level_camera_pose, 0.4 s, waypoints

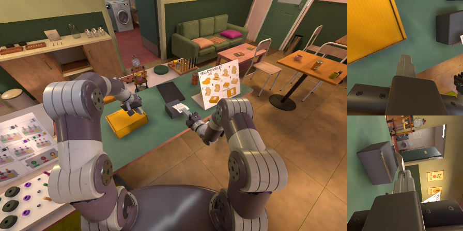R 66 567 532, -51 6 86, -3 -100 5, 0. L -188 537 500, 26 94 24, 95 -30 13, 0. Base. Head 0 49. Camera 686, 0 75 66, 100 0 0
R517642383449506586497400505000 L453634375526594524595470513000 B500500500 E500500

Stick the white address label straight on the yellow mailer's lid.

R491639380446507584496400506000 L416634377514593533584472546001
